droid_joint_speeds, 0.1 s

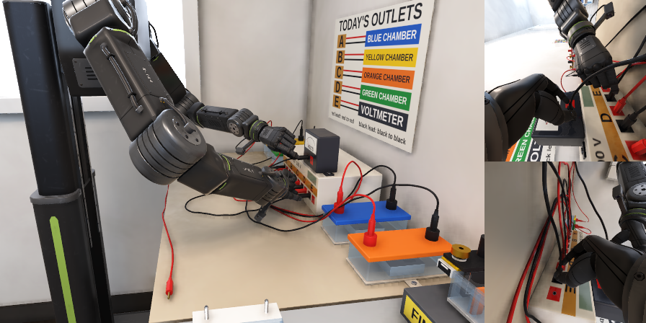R joints 29 43 -69 87 -6 11 -12, 516 -99 44, 82 23 -52, -17 97 17, 8, tips 15 25 104, 13 54 105, 6 37 57, -8 34 52, -18 34 47. L joints 27 25 -60 99 11 -17 -25, 521 -52 141, 80 -23 -56, 2 94 -35, 8, tips 14 -24 105, 13 -54 105, 6 -36 59, -8 -34 53, -18 -33 47. Torso joints 820. Base. Camera 234 -935 410, 15 94 -30, 99 -15 0

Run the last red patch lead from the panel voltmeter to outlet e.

[-0.19, 0.19, 0.15, 0.41, 0.02, -0.24, -0.04, 0.89, -0.015, -0.005, 0.001, 0.000, 0.000, 0.000, 0.000, 0.000, 0.000, 0.000, 0.000, 0.000, 0.000, 0.000, 0.000, -0.21, 0.06, 0.17, 0.32, -0.14, -0.23, 0.02, 0.89, 0.000, 0.000, 0.000, 0.000, 0.000, 0.000, 0.000, 0.000, 0.000, 0.000, 0.000, 0.000, 0.000, 0.000, 0.000, 0.001, 0.000, 0.000, 0.00]
